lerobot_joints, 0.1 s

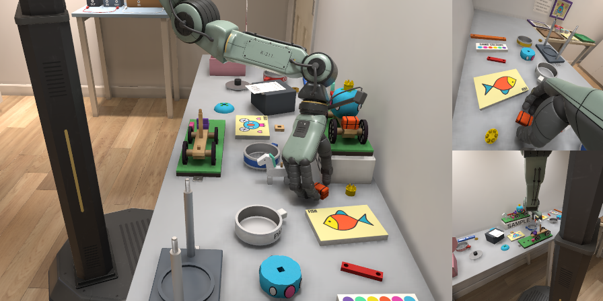R joints 53 34 51 -28 -79 114, 403 -571 26, 29 -15 -94, -89 -40 -21, 37, tips 20 27 148, 31 84 150, 8 83 149, -13 48 80. Torso joints 718. Base. Camera -82 -1221 558, 32 81 -49, 93 -37 0
{"j1.pos": 52.5, "j2.pos": 33.5, "j3.pos": 50.7, "j4.pos": -28.0, "j5.pos": -79.1, "j6.pos": 113.8, "grip.pos": 32, "thumb_x.pos": 19.7, "thumb_y.pos": 27.2, "thumb_z.pos": 148.5, "index_x.pos": 30.9, "index_y.pos": 84.3, "index_z.pos": 149.6, "middle_x.pos": 8.4, "middle_y.pos": 83.0, "middle_z.pos": 149.0, "ring_x.pos": -13.4, "ring_y.pos": 48.4, "ring_z.pos": 79.8, "t1.pos": 718.0, "forward.pos": 0.0, "left.pos": 0.0, "turn_left.pos": 0.0}

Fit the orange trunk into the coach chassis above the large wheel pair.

{"j1.pos": 52.5, "j2.pos": 33.5, "j3.pos": 50.4, "j4.pos": -27.8, "j5.pos": -78.8, "j6.pos": 113.9, "grip.pos": 25, "thumb_x.pos": 19.7, "thumb_y.pos": 32.0, "thumb_z.pos": 148.5, "index_x.pos": 30.9, "index_y.pos": 80.5, "index_z.pos": 149.6, "middle_x.pos": 8.3, "middle_y.pos": 80.1, "middle_z.pos": 149.9, "ring_x.pos": -13.4, "ring_y.pos": 48.2, "ring_z.pos": 79.4, "t1.pos": 717.8, "forward.pos": 0.0, "left.pos": 0.0, "turn_left.pos": 0.0}
